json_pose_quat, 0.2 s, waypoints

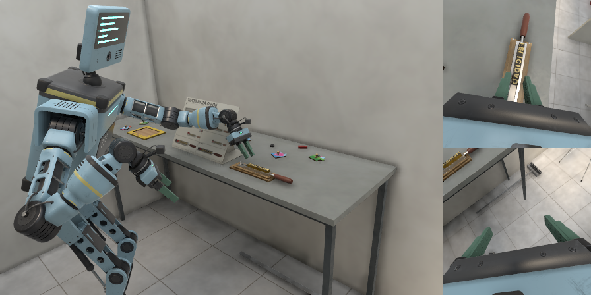R 399 -390 172, 58 16 -79, 27 -96 0, 110. L 719 63 83, 39 -48 -79, -76 -65 2, 27. Base. Camera 542 -1404 701, 3 93 -36, 100 -6 -6
{"right": {"position": [0.399, -0.390, 0.172], "rotation": [0.044, -0.939, -0.127, -0.317], "gripper": 0.110}, "left": {"position": [0.719, 0.063, 0.083], "rotation": [0.144, 0.859, -0.394, 0.293], "gripper": 0.027}, "base": [0.000, 0.000, 0.000]}

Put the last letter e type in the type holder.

{"left": {"position": [0.715, 0.065, 0.087], "rotation": [0.139, 0.862, -0.391, 0.293]}}
